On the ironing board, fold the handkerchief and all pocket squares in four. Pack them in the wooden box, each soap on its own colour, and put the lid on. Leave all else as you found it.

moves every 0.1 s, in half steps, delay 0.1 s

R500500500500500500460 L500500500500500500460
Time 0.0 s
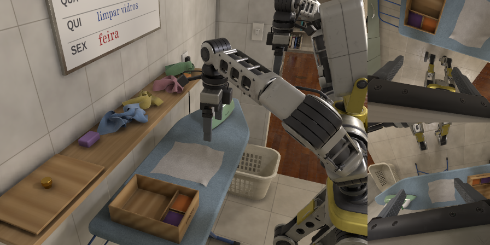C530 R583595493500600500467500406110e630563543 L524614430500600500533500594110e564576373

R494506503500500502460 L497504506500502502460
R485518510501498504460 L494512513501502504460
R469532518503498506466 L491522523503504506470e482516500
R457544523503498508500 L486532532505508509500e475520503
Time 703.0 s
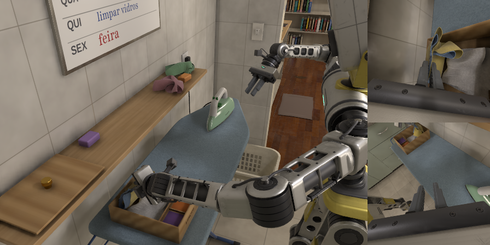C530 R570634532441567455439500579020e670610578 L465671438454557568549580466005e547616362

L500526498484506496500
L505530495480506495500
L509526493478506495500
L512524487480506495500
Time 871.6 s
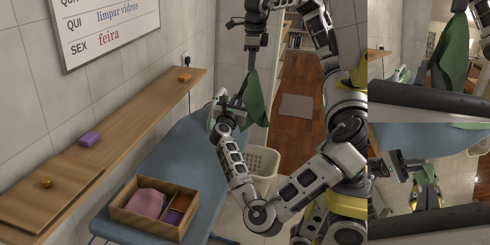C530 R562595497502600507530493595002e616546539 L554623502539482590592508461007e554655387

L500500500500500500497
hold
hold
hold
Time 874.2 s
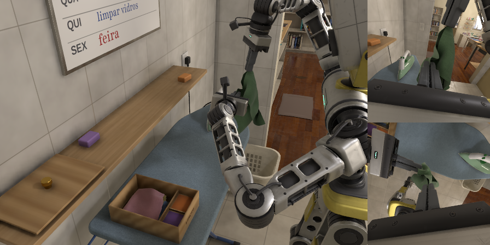C530 R559597500483599503479494598002e619551549 L551617494537513592592507462002e544634377

R497502504497474510500e513510522 L496484483483500508500
R497502504497474510500 L494484485483498508500
R497502504497474510500 L494484483483498508500
R497502504495476509500 L494482483481500508500
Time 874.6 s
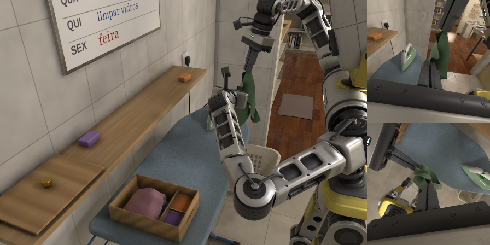C530 R559597500476597497460493592002e621553553 L549613491535527590592507462002e542625375

R497502504495476509500 L494482485481500508500
R497502506495474507500 L496482485483498506500
R496502503495474507500 L496482485483498506500
R496502501495474509500 L496482485481500508500
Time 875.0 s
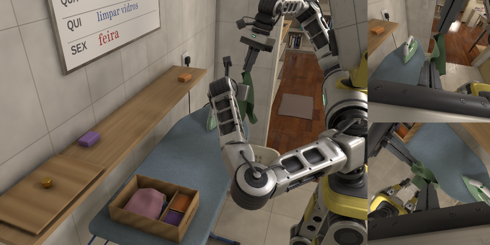C530 R558598501471595488444494583002e623558559 L548609487533540586592506462002e540617374

R498502502493476509500 L496482487481500508500
R497502504493476507500 L495482489483498508500
R497502504493474505500 L495482489483498508500
R496502501491474507500 L496482487483500508500
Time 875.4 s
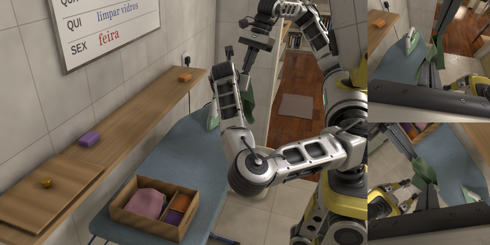C530 R558598502469592478430493571002e624563564 L547605484529554579592507462002e539609376

R496502501491476507500 L498482488481500508500e499456508
R497502504491476505500e504522515 L497482490481498508500e498458512
R497502504491474505500 L497482490483498508500e498466516
R496502501491474507500 L497482492483498506500e498468518
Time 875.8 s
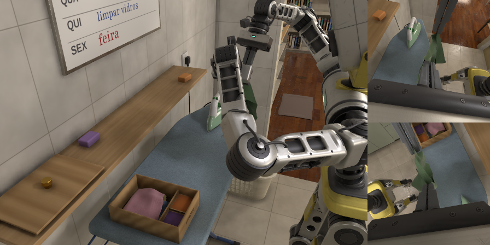C530 R557599503470589466418494556002e624569568 L546601482525566571592507461002e538600379

R496502501491476505500 L499482492483498506500e500466518
R496502503491480505500 L499484492485500506500e500470518
R498502502494484503500 L499488494489500505500e500478514
R498502502496488501500 L499492496492500503500e501484508
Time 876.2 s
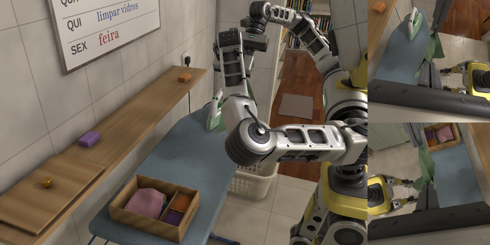C530 R556599503473585455410493542002e624574571 L546598480521575563592507461002e538593382

R498502500500494502500
R500500500 L500498500
L500498500
hold
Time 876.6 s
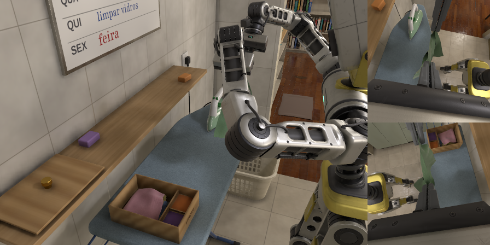C530 R556599503474584453408493538002e624575572 L546597480521577561592506461002e538591384

hold
hold
hold
hold
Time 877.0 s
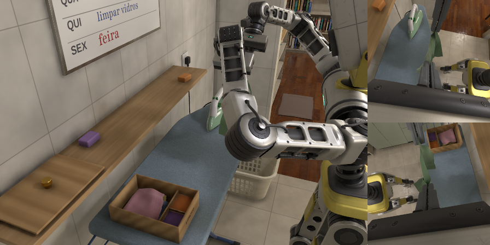C530 R556599503474584453408493538002e624575572 L546597480521577561592506461002e538591384

hold
hold
hold
hold
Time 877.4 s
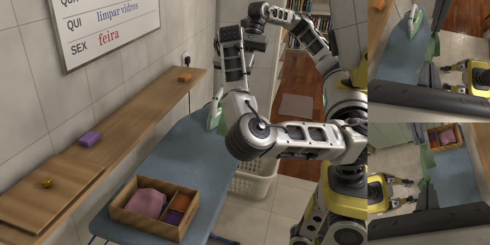C530 R556599503474584453408493539002e624575572 L546597480521576561592506461002e538591384

hold
hold
hold
hold
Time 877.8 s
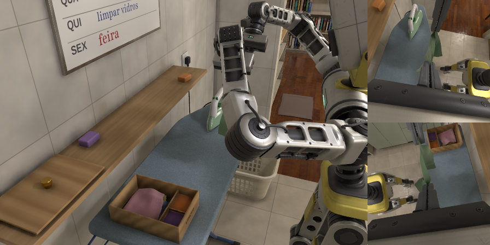C530 R556599503474584453408493539002e624575572 L546597480521576561592506461002e538591384

hold
hold
hold
hold
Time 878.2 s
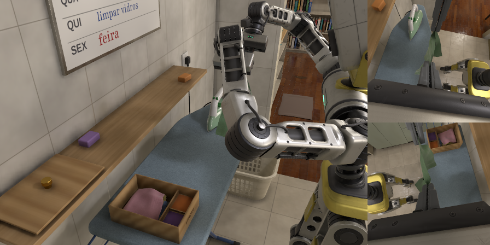C530 R556599503474585453408493539002e624575572 L546597480521576561592506461002e538591384

hold
hold
hold
hold
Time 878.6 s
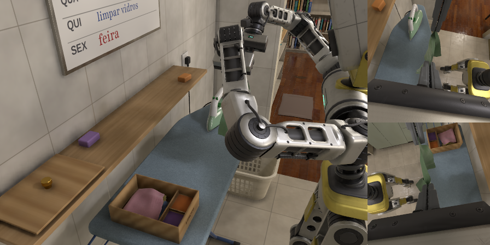C530 R556599503474585453408493539002e624575572 L546597480521576561592506461002e538591384

hold
hold
hold
hold
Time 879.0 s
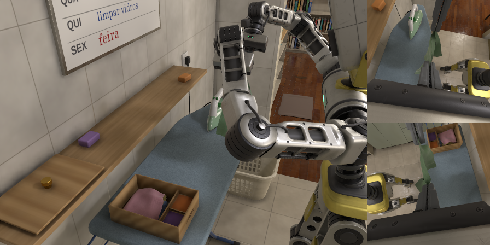C530 R556599503474585453408493539002e624575572 L546597480521576561592506461002e538591384

hold
hold
R500500500500500500528
hold
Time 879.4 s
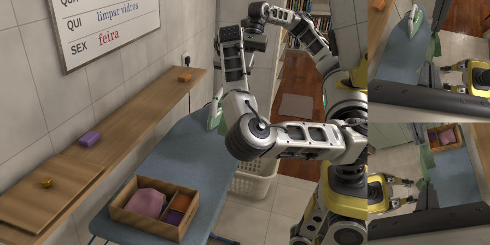C530 R556599503474585453408493539003e624575572 L546597480521576561592506461002e538591384

hold
hold
hold
hold
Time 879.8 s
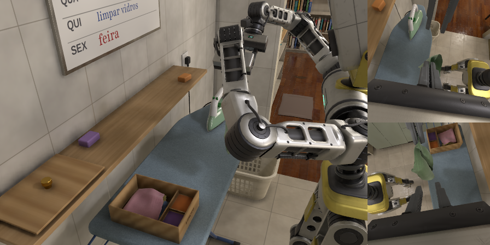C530 R556599503474585453408493539030e624575572 L546597480521576561592506461002e538591384

hold
R501490504
R505480509
R508472513
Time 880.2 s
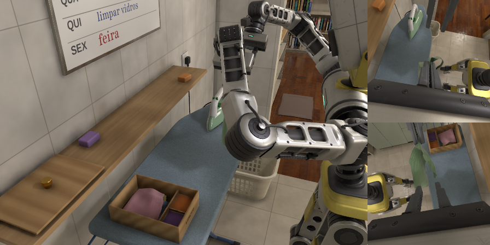C530 R556598504474584453408493539030e624575572 L546597480521576561592506461002e538591384

R512472520498500500500
R512484530492500499500
R513500536486500500500
R517514543480498501500
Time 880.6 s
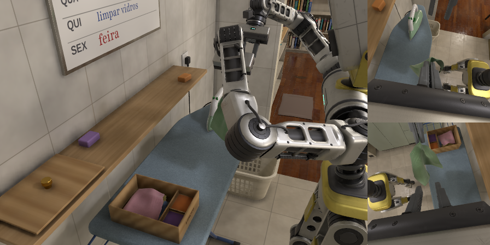C530 R558593508474583451408494539030e627576573 L546597480521576561592506461002e538591384

R518522547475498503500
R516528545475500503500
R515530542475500505500
R515532538473500505500
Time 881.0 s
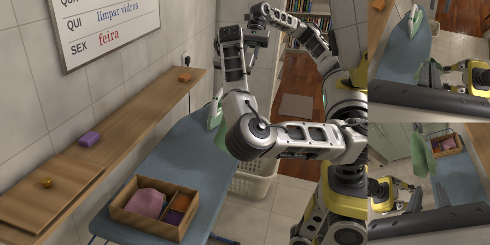C530 R562599518472572436408499539030e637587579 L546597480521576561592506461002e538591384

R515532536475500507500
R514534534477500509500
R514538534477500509500
R512542532477500509500
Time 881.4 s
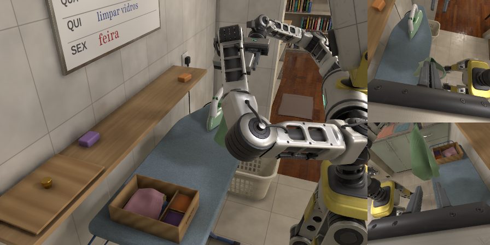C530 R565606526468556424408501539030e648598582 L546597480521576561592506461002e538591384

R512544528479500509500
R509546521479500509500
R508546517479500509500
R503546510479500507500
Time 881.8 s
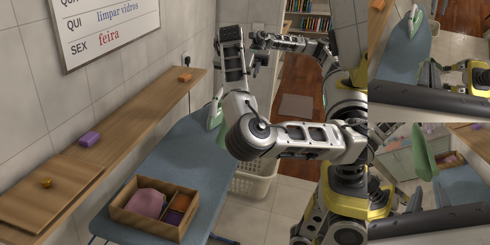C530 R568616532465540416408500539030e658605581 L546597480521576561592506461002e538591384

R500546502481500508500
R500548498483500508500
R500548498481500508500
R500550498481500508500
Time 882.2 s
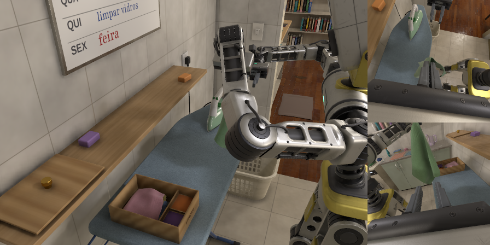C530 R568625532463527411408500539030e661607581 L546597480521576561592506461002e538591384

R498552498481500508500
R498550498483500508500
R499546496485500508500
R501538496487500506500
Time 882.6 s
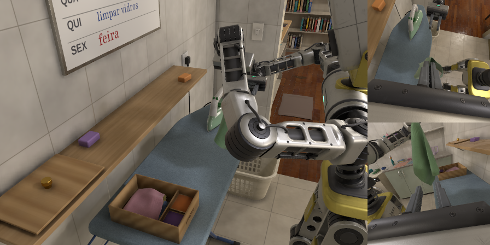C530 R568637532461510408408500539030e659609581 L546597480521576561592506461002e538591384

R500528498492500503500
R500516500496500501500
hold
hold
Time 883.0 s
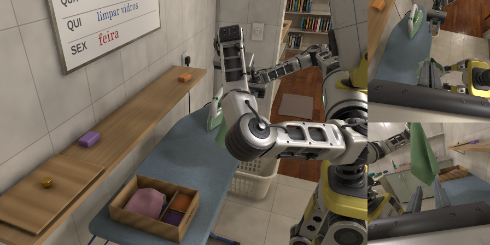C530 R568642532461504408408500539030e656611582 L546597480521576561592506461002e538591384

hold
hold
hold
hold
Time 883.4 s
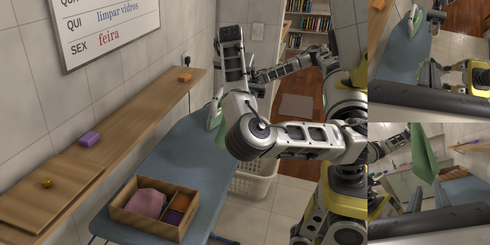C530 R568642532461504408408500539030e656611582 L546597480521576561592506461002e538591384

hold
hold
hold
hold
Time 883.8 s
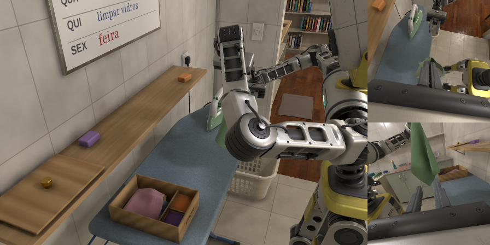C530 R568642532461504408408500539030e656611582 L546597480521576561592506461002e538591384

hold
hold
hold
hold
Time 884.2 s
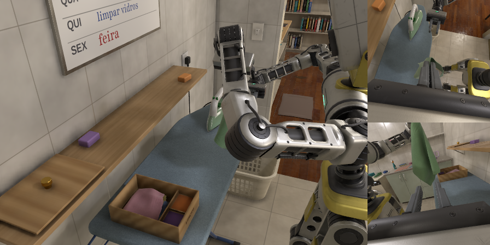C530 R568642532461504408408500539030e656611582 L546597480521576561592506461002e538591384

hold
hold
hold
hold
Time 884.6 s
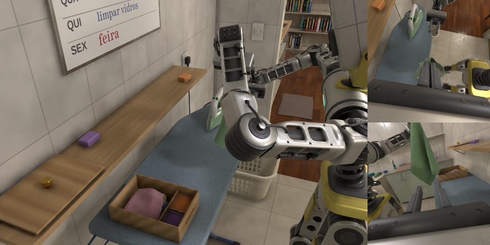C530 R568642532461504408408500539030e656611582 L546597480521576561592506461002e538591384

hold
hold
hold
hold
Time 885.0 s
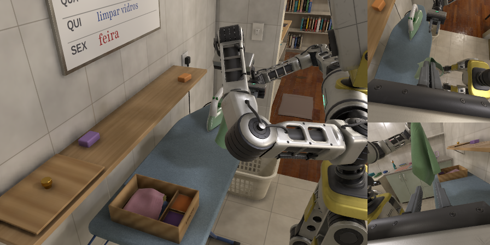C530 R568642532461504408408500539030e656611582 L546597480521576561592506461002e538591384

hold
hold
hold
hold
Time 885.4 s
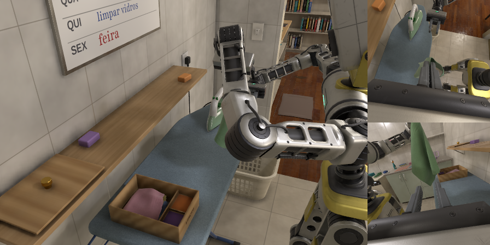C530 R568642532461504408408500539030e656611582 L546597480521576561592506461002e538591384

hold
hold
hold
hold
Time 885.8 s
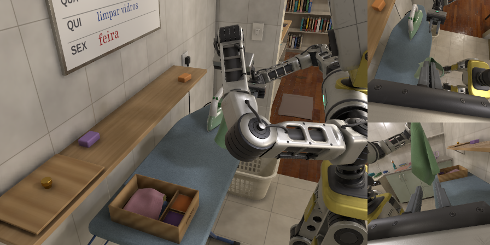C530 R568642532461504408408500539030e656611582 L546597480521576561592506461002e538591384

hold
hold
hold
hold
hold
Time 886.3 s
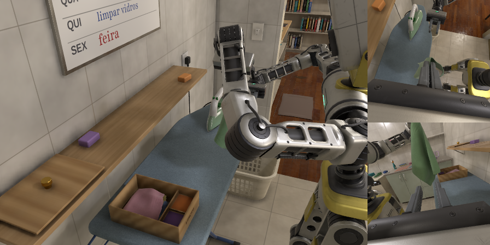C530 R568642532461504408408500539030e656611582 L546597480521576561592506461002e538591384

hold
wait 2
L500500500500494500500
L500500500500488500500
L500500498500482500500
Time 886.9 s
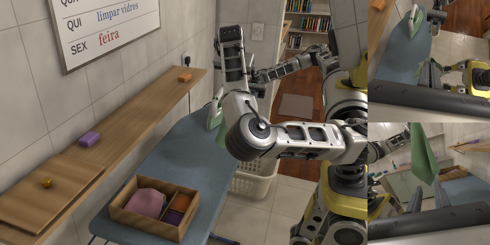C530 R568642532461504408408500539030e656611582 L546597480520576561593506463002e538591383

L500500498500476500500
L500500498500472502500
L498500498500470502500
L498500498500470500500
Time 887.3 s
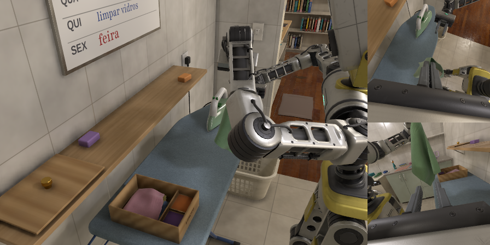C530 R568642532461504408408500539030e656611582 L546597479508577564597507479002e540589381

L500500498502470500500
L500498498502470500500
L498500498500470500500e511474493
L498500498500470500500
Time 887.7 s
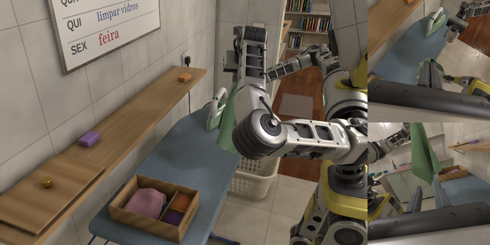C530 R568642532461504408408500539030e656611582 L546597479493576565600507502002e542586378

L498500498500470500500
L498500498500468500500
L500500498500468500500
L500500498500470500500
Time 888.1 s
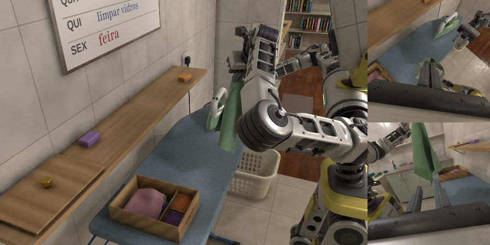C530 R568642532461504408408500539030e656611582 L545597478479576561597507525002e544580378

L500500498500470500500
L500500498500470500500
L498500498500470500500
L498500498500468500500
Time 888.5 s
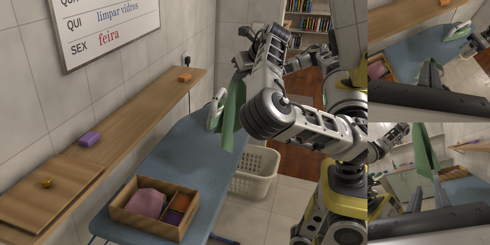C530 R568642532461504408408500539030e655611582 L545597478465576555588507546002e545575381

L500500498500468500500
L500500498500470500500e513468524
L498500498500470498500
L498498498500470498500
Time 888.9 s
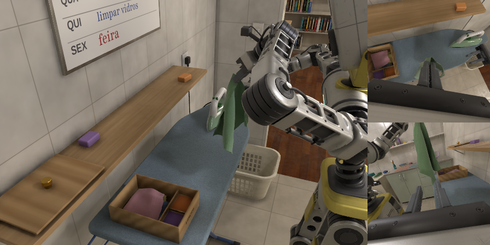C530 R568642532461504408408500539030e656611582 L545597478453576545575507566002e547569386

L498500500500470500500
L500500500500470500500
L500500498500470500500
L500500498500468500500
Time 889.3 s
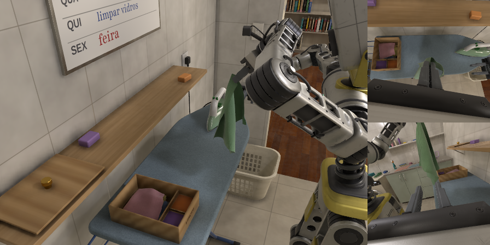C530 R568642532461504408408500539030e656611582 L545597477445576533558507581002e549564392

L498500498500468500500
L500500498500470500500
L500500498500470500500
L500500498500470500500e518480531
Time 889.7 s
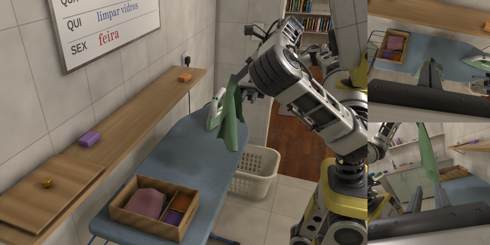C530 R568642532461504408408500539030e656611582 L545597477438576520537507592002e552559399

Re497494504 L498500498500470500500
L498500498500470500500
L498500498500470500500e522478531
L500500498498470500500e533470528
